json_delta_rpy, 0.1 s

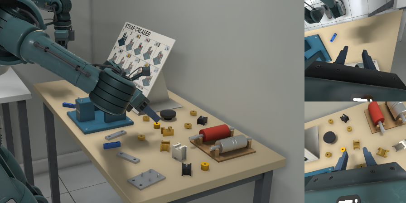R 463 -200 76, 68 -5 -73, -6 -100 1, 46. L 332 286 157, -1 0 -100, 41 91 0, 44. Base. Camera -115 -1256 576, 45 82 -35, 88 -48 1

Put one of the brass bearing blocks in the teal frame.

{"right": {"position": {"x": 3.2, "y": -1.1, "z": -5.8}, "rotation": {"roll": 0.1, "pitch": -0.6, "yaw": -2.2}}}
